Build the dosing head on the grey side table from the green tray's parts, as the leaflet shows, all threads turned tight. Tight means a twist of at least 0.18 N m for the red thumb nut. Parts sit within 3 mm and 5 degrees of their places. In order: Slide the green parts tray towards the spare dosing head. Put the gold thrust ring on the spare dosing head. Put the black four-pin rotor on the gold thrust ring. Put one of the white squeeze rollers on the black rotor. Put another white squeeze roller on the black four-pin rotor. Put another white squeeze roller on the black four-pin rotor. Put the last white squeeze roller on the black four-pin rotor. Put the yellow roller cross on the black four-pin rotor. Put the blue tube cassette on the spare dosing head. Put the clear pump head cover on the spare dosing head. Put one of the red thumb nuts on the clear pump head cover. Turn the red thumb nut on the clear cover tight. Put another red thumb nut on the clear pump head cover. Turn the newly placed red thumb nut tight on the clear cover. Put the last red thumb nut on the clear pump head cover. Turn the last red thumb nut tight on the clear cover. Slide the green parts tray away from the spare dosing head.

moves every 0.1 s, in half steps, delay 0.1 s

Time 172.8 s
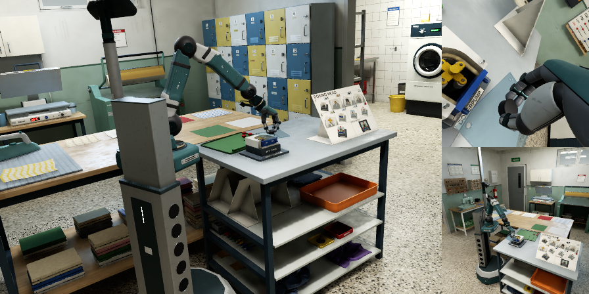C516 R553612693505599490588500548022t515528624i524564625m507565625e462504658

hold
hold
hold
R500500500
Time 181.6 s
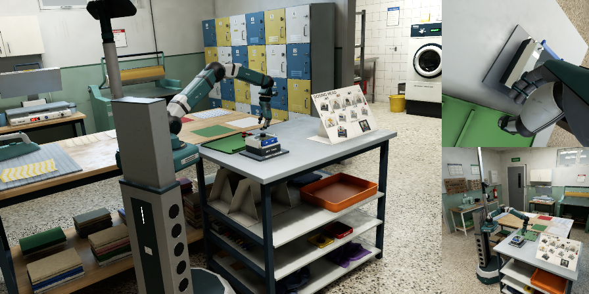C516 R546619749460581543526555421032t515524624i523571626m506570625e490536693

R494510554518444488500
R494512556516444488500
R492510556516444486500
R490510554516444486500
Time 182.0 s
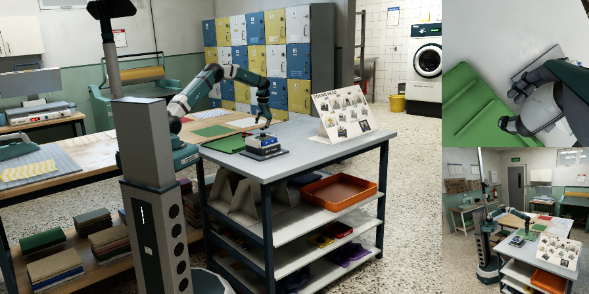C516 R545621760450579535558561446032t515524624i523571626m506570625e488538696

R488510554514444484500
R488510556512444484500
R486510556512444482500
R484508556510444482500
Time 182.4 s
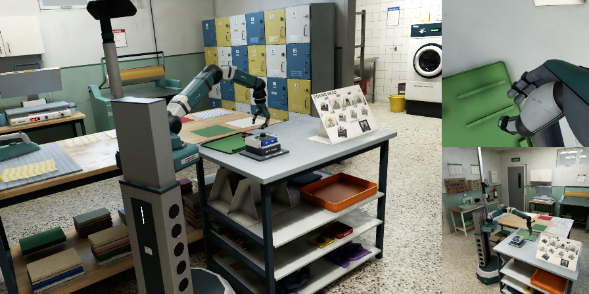C516 R542623771447582522580557481032t515524624i523571626m506570625e486540700

R482508556510444480500
R480508556510444480500
R478510556508446478500
R476508556508446478500
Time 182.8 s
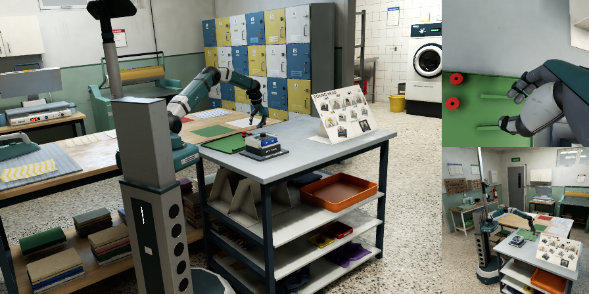C516 R539625782453588507587545519032t515524624i523571626m506570625e484542704

R476508556506446476500
R474508556506446476500
R472510554506446474500
R468510554506446474500
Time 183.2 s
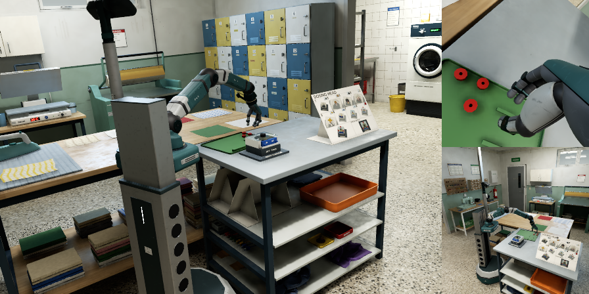C516 R535627793467594495578530554032t515524624i523571626m506570625e480544709

R468510552506448472500
R468510552504448470500
R466510552504448470500
R466510550504452470500
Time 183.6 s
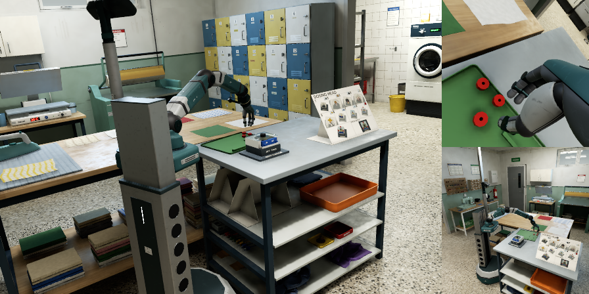C516 R529629803490599490556514581032t515524624i523571626m506570625e476545712

R466510546504456472500
R472508538504462474500
R476506532502470478500
R480506522502478484500
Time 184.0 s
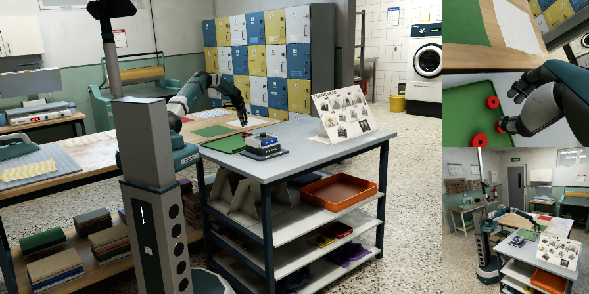C516 R524631813514599493529503596032t515524624i523571626m506570625e472547716

R484504518502484488500
hold
R498500504500496498500
R500500500
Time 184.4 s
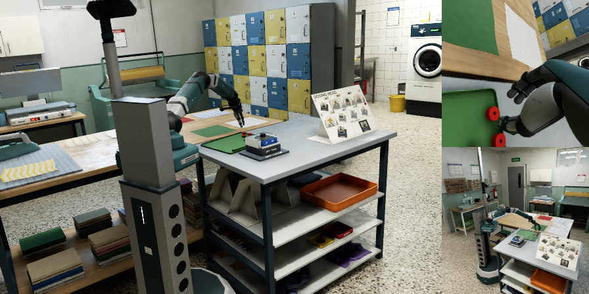C516 R521632817523597496517500599032t515524624i523571626m506570625e470547717

R500500500500500500500
hold
R502508500500496496500
R504518500500490490500
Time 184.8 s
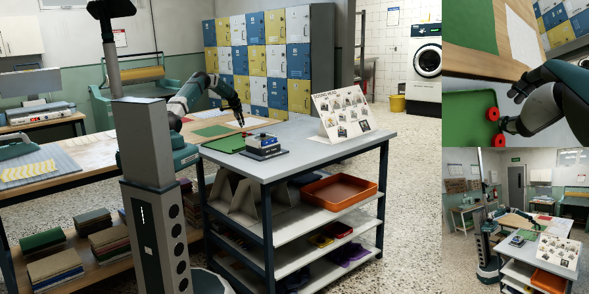C516 R521632817524597496516500599032t515524624i523571626m506570625e470548717

R506526500498486488500
R506528498498486488500
R506530498500488488500
R506528500500490490500
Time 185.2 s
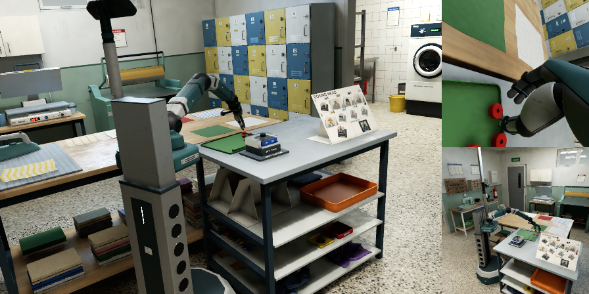C516 R522638817532595498507500600032t515524624i523571626m506570625e471549718

R504528500500492492500
R502528500
R500526500500498498500
R500518500
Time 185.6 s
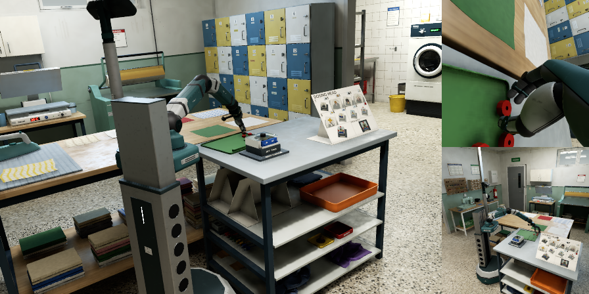C516 R523643817537593499502500600032t515524624i523571626m506570625e471552719

R500510500
hold
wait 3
Rt500505500i500494500m500496500
hold
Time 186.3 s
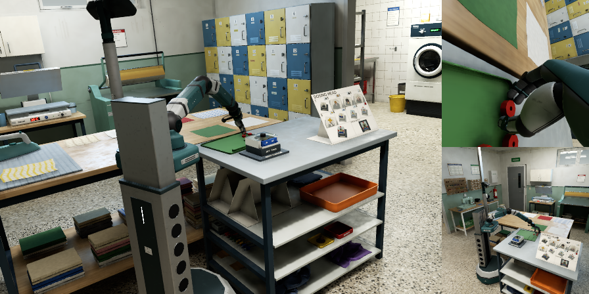C516 R523645817537593500502499600031t515524624i523570626m506570625e472553719

Ri500494499m500495500
Rt500504500i500494499m500496500
Rt500504500i500495500m500496500
Rt500499500i500498500m500501500
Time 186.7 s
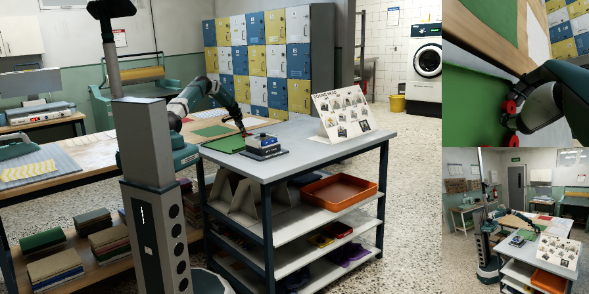C516 R523645817537593500502500600021t515528624i524563625m506564625e472553719

Rt501503499i500500499m500499500
Rt501508498i500499499m500497499
Rt501511497i499497499m500495498
hold
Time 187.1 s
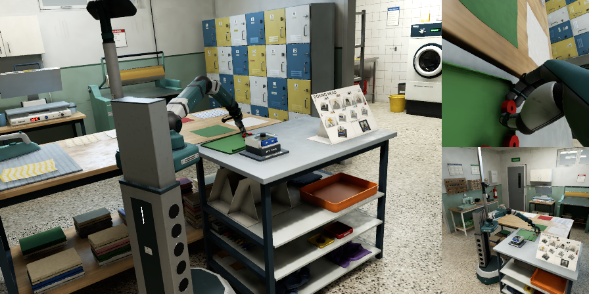C516 R523645817537593500502500600019t515529624i524563625m506564625e472553719

Ri499495499m500495498
hold
hold
R502486498t500509498
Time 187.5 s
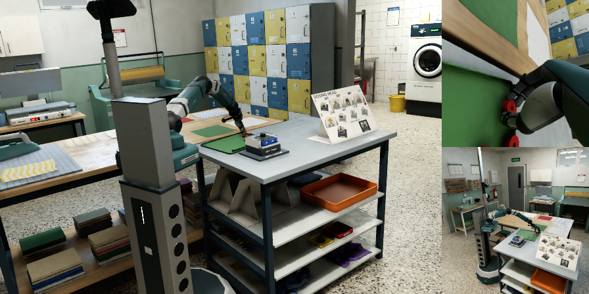C516 R523645817537593500502500600018t515530624i523563625m507564625e472553719

R506470494
R518460476500504500500
R532460456500508500500
R548464436500512500500
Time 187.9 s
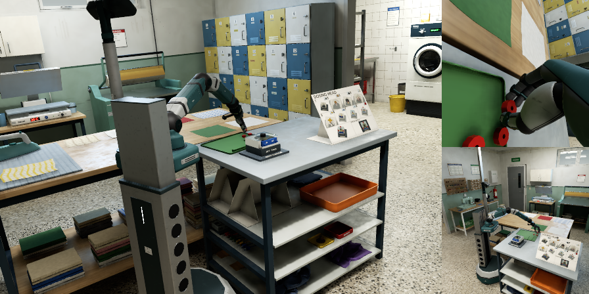C516 R526639814537593499504500600018t515530624i523563625m507564625e472550717

R557468422500514500500
R559474410500516500500
R559476404498516500500
R557478402498516500500
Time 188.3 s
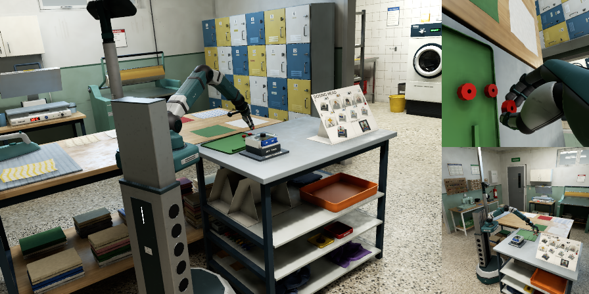C516 R537633798537593496514499599018t515530624i523563625m507564625e475539709

R553478402498516500500
R549478400500516500500
R547476396500518500500
R543476394500518500500
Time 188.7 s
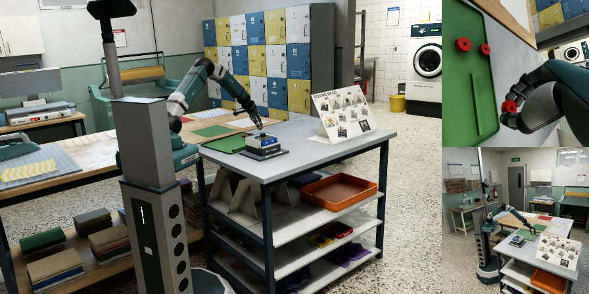C516 R547629777536593491525499597018t515530624i523563625m507564625e477530699

R539478394498518500500
R535478394498516500500
R531476392498518500500
R527476390498518500500
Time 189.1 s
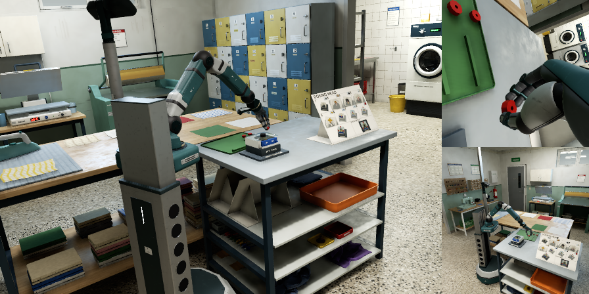C516 R555624756535593487537499593018t515530624i523563625m507564625e477522688

R523476390498518500500
R519478394498518500500
R513480400500518500500
R509484412500514500500
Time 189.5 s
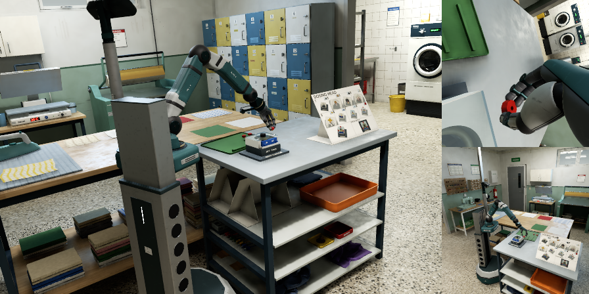C516 R559619734533593483548499588018t515530624i523563625m507564625e475515677

R506490428498512500500
R506500448498508502500
R504510466498506500500
R502510484
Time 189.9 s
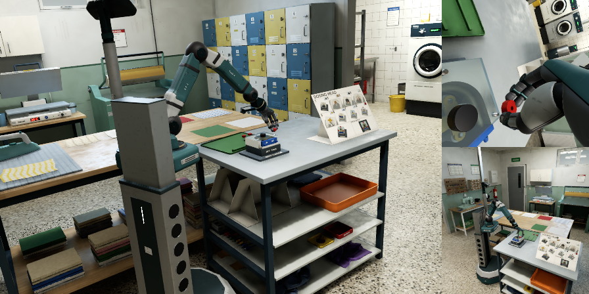C516 R560618721531593480555500584018t515530624i523563625m507564625e472511671

hold
hold
hold
R500502498500502502500
R500506498500504504500
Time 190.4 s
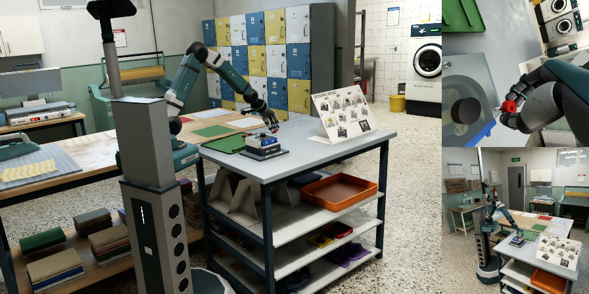C516 R560619719531593480555500583018t515530624i523563625m507564625e473511670

R500510498
R500512498
R500510500500500502500
hold
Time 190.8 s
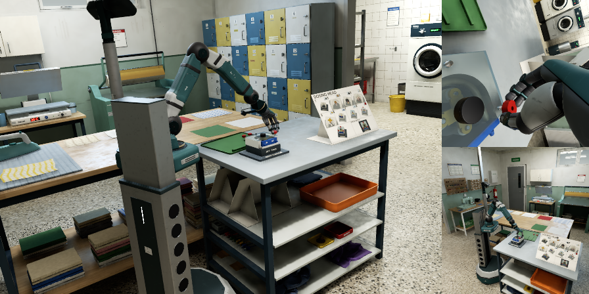C516 R560620719529593479557500582018t515530624i523562625m507564625e474512671

hold
hold
R498502500
R498500500498498500500
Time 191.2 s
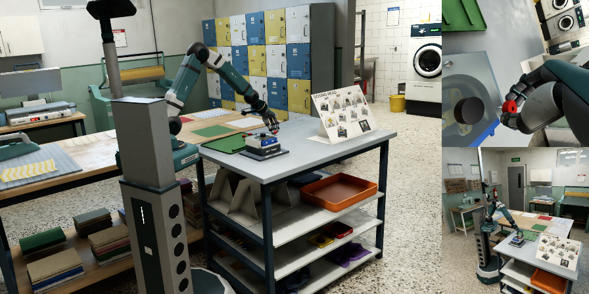C516 R560621719528594479557501582018t514530624i523562625m507564625e474512671

R498500500498498498500
R496500500500498498500
R496500500500498498500
hold
